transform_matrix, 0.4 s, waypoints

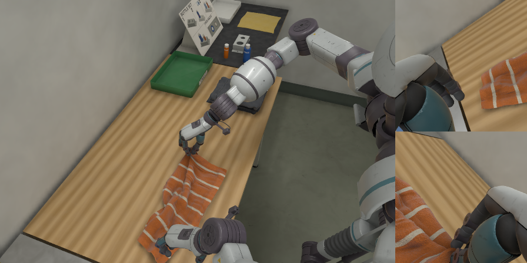R 660 -252 81, 9 3 -100, 93 36 9, 0, tips 23 46 154, 31 65 155, 6 63 156. L 547 241 187, 0 -1 -100, -99 14 0, 71, tips 22 -13 153, 30 -104 155, 6 -104 154. Base. Camera 398 674 1136, 17 -69 -70, -97 -24 0
right matrix: -0.356 0.930 0.087 0.660 0.934 0.355 0.028 -0.252 -0.005 0.091 -0.996 0.081; gripper: 0.000; thumb: 0.023 0.046 0.154; index: 0.031 0.065 0.155; middle: 0.006 0.063 0.156
left matrix: -0.135 -0.991 0.004 0.547 -0.991 0.135 -0.005 0.241 0.005 -0.004 -1.000 0.187; gripper: 0.071; thumb: 0.022 -0.013 0.153; index: 0.030 -0.104 0.155; middle: 0.006 -0.104 0.154
base: 0.000 0.000 0.000

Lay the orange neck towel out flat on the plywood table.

right matrix: -0.385 0.919 0.082 0.657 0.923 0.384 0.030 -0.255 -0.004 0.087 -0.996 0.071; gripper: 0.016; thumb: 0.022 0.035 0.153; index: 0.030 0.081 0.155; middle: 0.006 0.083 0.155
left thumb: 0.022 -0.012 0.154
